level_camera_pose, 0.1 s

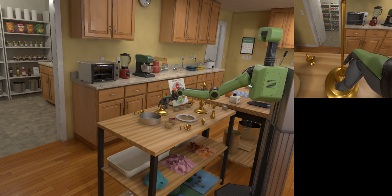R 165 577 1857, -45 85 -28, -55 -2 84, 44, tips 15 6 124, 15 88 125, 7 43 74, -10 41 66. Base. Camera 640, 1 26 97, 100 -5 0
R541644714455585472445498584044t500500500i500500500m500500500r500500500 B500500500

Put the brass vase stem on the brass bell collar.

R542642715455585473446498584045t500499500m500501500
